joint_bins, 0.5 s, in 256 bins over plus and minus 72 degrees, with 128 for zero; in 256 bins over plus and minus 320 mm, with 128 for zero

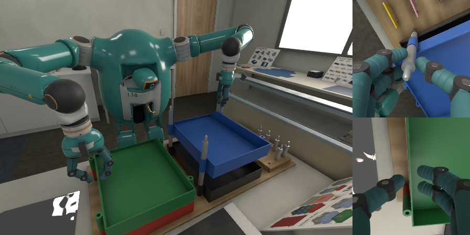R joints 87 57 -70 85 91 -84 -52, 545 -206 150, -1 7 -100, -13 99 7, 15, tips 0 -17 145, 12 15 146, -12 16 147. L joints 88 98 -70 130 -77 85 30, 340 330 222, -6 4 -100, 92 -38 -7, 8, tips 0 14 145, 12 -13 147, -12 -11 146. Torso joints 459. Base. Camera 947 -125 516, -83 32 -46, 35 94 2

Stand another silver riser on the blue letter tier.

128 128 128 128 128 128 128 32 128 128 128 128 128 128 128 128 128 130 129 130 128 131 131 128 41 128 130 128 128 126 128 128 126 128 128 128 128 128
